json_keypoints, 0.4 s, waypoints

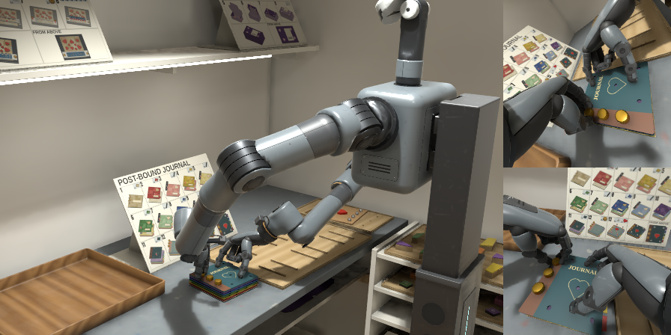R 450 182 46, 9 51 -85, 97 -23 -4, 52, tips 20 -1 124, 28 92 125, 6 44 74, -13 41 65. L 494 264 50, 3 -4 -100, -51 86 -5, 9, tips 12 -36 122, 25 -64 124, 6 -60 123, -13 -40 62. Base. Camera -515 1480 806, 55 -79 -27, -82 -58 3
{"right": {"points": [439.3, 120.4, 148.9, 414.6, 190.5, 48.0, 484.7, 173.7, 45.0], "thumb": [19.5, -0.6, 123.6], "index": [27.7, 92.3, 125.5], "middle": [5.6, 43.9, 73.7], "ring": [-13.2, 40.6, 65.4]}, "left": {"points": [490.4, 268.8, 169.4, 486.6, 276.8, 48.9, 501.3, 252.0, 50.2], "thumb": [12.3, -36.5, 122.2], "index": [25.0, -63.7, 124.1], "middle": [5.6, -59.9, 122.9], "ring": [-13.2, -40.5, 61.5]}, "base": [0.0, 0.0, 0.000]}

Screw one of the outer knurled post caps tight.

{"right": {"points": [440.3, 120.5, 140.4, 415.3, 189.5, 38.8, 485.6, 172.4, 35.7], "thumb": [16.5, -0.6, 123.5], "index": [27.5, 92.9, 125.3], "middle": [5.6, 43.9, 73.8], "ring": [-13.2, 40.6, 65.5]}, "left": {"points": [496.2, 269.9, 166.4, 497.3, 273.7, 46.1, 489.0, 255.5, 47.1], "thumb": [14.3, -39.8, 121.3], "index": [25.1, -61.6, 123.9], "middle": [5.6, -58.9, 122.9], "ring": [-13.2, -40.4, 59.3]}, "base": [0.0, 0.0, -0.001]}
